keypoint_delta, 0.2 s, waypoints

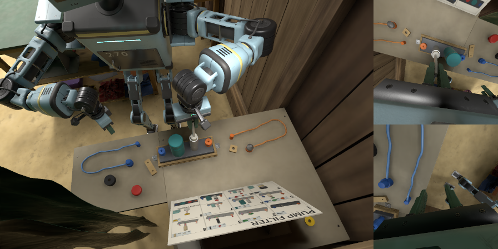R -392 803 437, 0 100 -1, -70 1 71, 44. L -14 645 353, 1 100 -1, -97 1 -25, 9. Base. Camera 889, -5 87 48, 100 6 0

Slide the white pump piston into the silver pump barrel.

R500500500 L500517500509500503491500498 B500500500
